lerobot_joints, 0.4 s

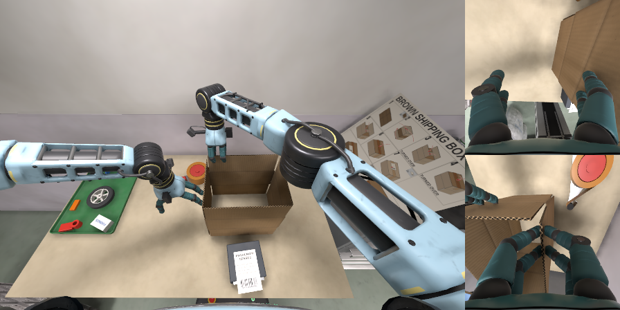R joints 85 -16 -94 29 96 -94 45, 520 50 274, -19 -4 -98, 98 -1 -19, 0, tips 19 -5 131, 19 8 130, -19 10 130, -19 -3 131. L joints 100 54 -122 123 -96 60 -14, 383 170 219, 1 -12 -99, 15 -98 12, 112, tips 19 68 130, 19 -66 131, -19 -66 131, -19 66 131. Torso joints 877. Base. Head 0 50. Camera 132 2 753, 65 0 -76, 0 -100 0
{"right_j1.pos": 85.1, "right_j2.pos": -15.8, "right_j3.pos": -94.4, "right_j4.pos": 28.9, "right_j5.pos": 96.4, "right_j6.pos": -94.0, "right_j7.pos": 44.8, "right_grip.pos": 0, "right_thumb_x.pos": 18.6, "right_thumb_y.pos": -4.6, "right_thumb_z.pos": 130.5, "right_index_x.pos": 18.6, "right_index_y.pos": 8.0, "right_index_z.pos": 130.0, "right_middle_x.pos": -18.6, "right_middle_y.pos": 9.5, "right_middle_z.pos": 130.3, "right_ring_x.pos": -18.6, "right_ring_y.pos": -2.9, "right_ring_z.pos": 131.0, "left_j1.pos": 99.9, "left_j2.pos": 54.3, "left_j3.pos": -121.7, "left_j4.pos": 122.8, "left_j5.pos": -96.0, "left_j6.pos": 60.4, "left_j7.pos": -13.8, "left_grip.pos": 100, "left_thumb_x.pos": 18.5, "left_thumb_y.pos": 68.1, "left_thumb_z.pos": 130.4, "left_index_x.pos": 18.6, "left_index_y.pos": -65.7, "left_index_z.pos": 131.4, "left_middle_x.pos": -18.6, "left_middle_y.pos": -66.0, "left_middle_z.pos": 130.9, "left_ring_x.pos": -18.6, "left_ring_y.pos": 66.2, "left_ring_z.pos": 131.3, "t1.pos": 877.1, "forward.pos": 0.0, "left.pos": 0.0, "turn_left.pos": 0.0, "pan.pos": 0.0, "tilt.pos": 49.6}

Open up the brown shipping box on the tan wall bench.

{"right_j1.pos": 84.5, "right_j2.pos": -16.2, "right_j3.pos": -94.5, "right_j4.pos": 28.0, "right_j5.pos": 96.2, "right_j6.pos": -93.7, "right_j7.pos": 44.4, "right_grip.pos": 0, "right_thumb_x.pos": 18.8, "right_thumb_y.pos": 23.3, "right_thumb_z.pos": 110.7, "right_index_x.pos": 18.6, "right_index_y.pos": -29.2, "right_index_z.pos": 100.9, "right_middle_x.pos": -18.6, "right_middle_y.pos": -29.3, "right_middle_z.pos": 99.3, "right_ring_x.pos": -18.6, "right_ring_y.pos": 37.1, "right_ring_z.pos": 93.9, "left_j1.pos": 99.3, "left_j2.pos": 53.8, "left_j3.pos": -121.8, "left_j4.pos": 122.0, "left_j5.pos": -95.9, "left_j6.pos": 60.3, "left_j7.pos": -14.5, "left_grip.pos": 100, "left_thumb_x.pos": 18.5, "left_thumb_y.pos": 65.9, "left_thumb_z.pos": 130.9, "left_index_x.pos": 18.6, "left_index_y.pos": -65.6, "left_index_z.pos": 131.4, "left_middle_x.pos": -18.6, "left_middle_y.pos": -66.3, "left_middle_z.pos": 131.5, "left_ring_x.pos": -18.6, "left_ring_y.pos": 66.6, "left_ring_z.pos": 130.6, "t1.pos": 877.1, "forward.pos": 0.0, "left.pos": 0.0, "turn_left.pos": 0.0, "pan.pos": 0.0, "tilt.pos": 49.5}
